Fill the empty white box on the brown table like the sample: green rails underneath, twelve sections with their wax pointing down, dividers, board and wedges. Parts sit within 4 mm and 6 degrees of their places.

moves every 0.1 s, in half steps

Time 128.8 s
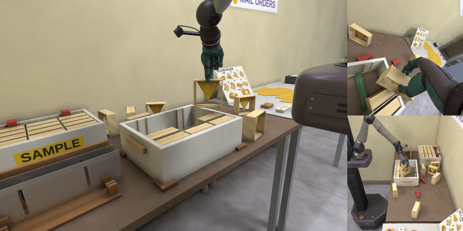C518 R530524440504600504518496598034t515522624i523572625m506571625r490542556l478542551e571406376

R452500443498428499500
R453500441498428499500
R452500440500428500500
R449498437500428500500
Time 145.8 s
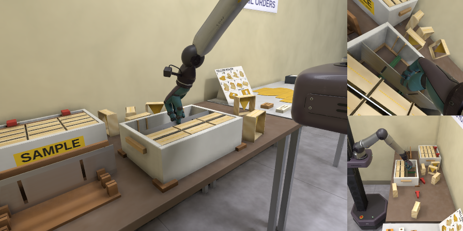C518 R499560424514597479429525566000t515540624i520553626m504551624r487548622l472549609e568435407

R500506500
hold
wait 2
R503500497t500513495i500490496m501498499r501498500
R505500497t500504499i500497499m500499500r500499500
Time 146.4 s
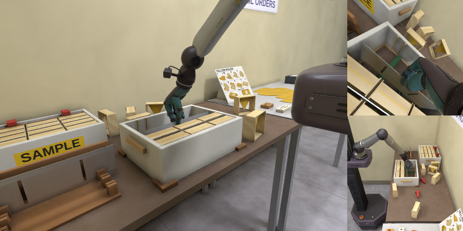C518 R499561424514597479429525566000t515540624i521553626m504551624r487548622l472549609e567435407

R507498498492500493500t500499500i500501500m500501500r500501500l500501500
R508498497484500488500t500497500i499503500m499503500r500504500l500504500
R508498497485500490500t500495500i500505500m500505500r499507501l499505500
R510494495t500489500i500514500m500511501r500518501l499518501
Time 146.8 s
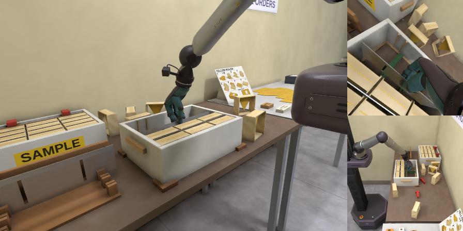C518 R500561424519594472430533564005t515536624i520557626m504555624r486554623l472553609e572439411

R507488492497500497500t500492500i500510499r500515500l500515500
R507484492i500505499r501508499l501509499
R506484490m500502500l501503499
R512484486
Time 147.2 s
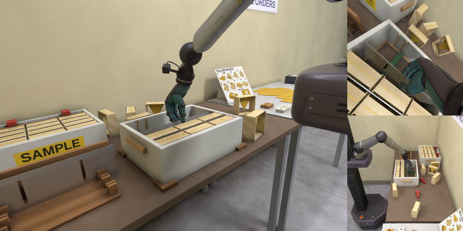C518 R501559422520594471431534563020t515529624i521565625m504564625r487565622l472566609e573438410

R516486482
R520488477
R520492477
R520496477
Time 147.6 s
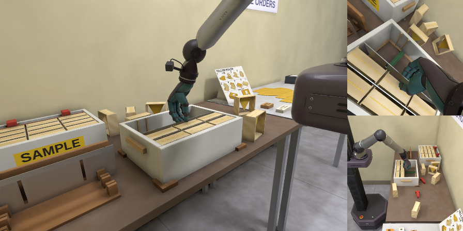C518 R504557419520594471431534563020t515529624i521565625m504564625r487565622l472567609e575435408

R514496483e496486489
R510498488
hold
R503500497
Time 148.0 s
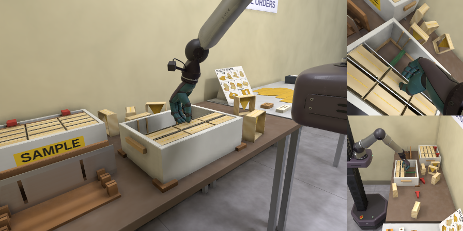C518 R505557417520594471431534563020t515529624i521565625m504564625r487565622l472567609e574433407

R495498506
R491498513
R492498512
hold
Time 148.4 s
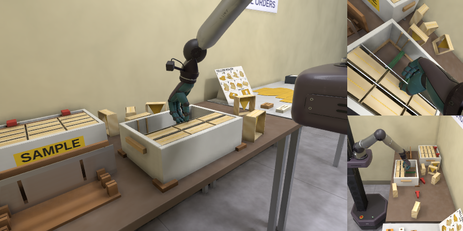C518 R504557419520594471431534563020t515529624i521565625m504564625r487565622l472567609e574434408

R500498500
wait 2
R501484498
R501470498
R503458500
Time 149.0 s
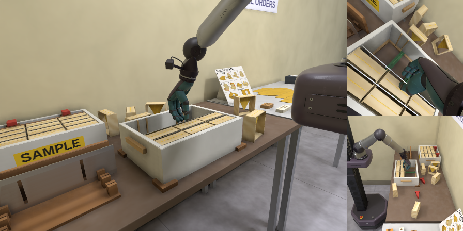C518 R504555419520594471431534563020t515529624i521565625m504564625r487565622l472567609e575433407

R503456500
R501468498
hold
R501494498
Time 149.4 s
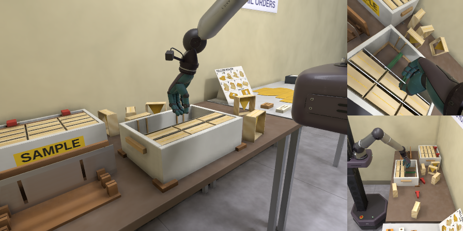C518 R504549419520594471431534563020t515529624i521565625m504564625r487565622l472567609e578431406

hold
hold
Rt500499501i501502501m500501501
Rt499491502i501512503m500507502r501495497l501499500
Rt499476502i502526502m501521503r502481484l504487494
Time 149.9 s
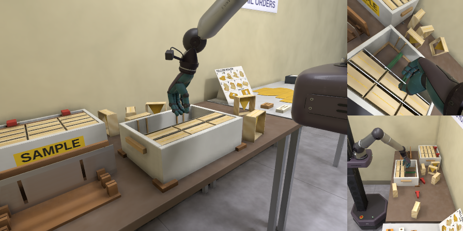C518 R504549419520594471431534563031t515524626i522573628m504568626r488562620l473566609e579430406

Rt500467499i502531499m502528502r502474464l507474479
Rt501469496i502527496m502529499r502481456l506474461
Rt501480496i501516496m502523497r501495466l502488461
Rr500503483l500498476
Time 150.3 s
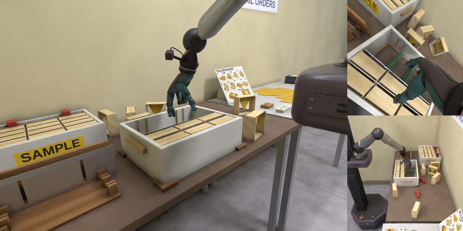C518 R504549419520594471431534563096t515489623i524604624m506602626r490539572l479539567e578430406

Rr500500494l500501489
Rt500499500i500501500r500500495l500500495
Rm500501500r500500498l500500498
Rr500500498l500500499
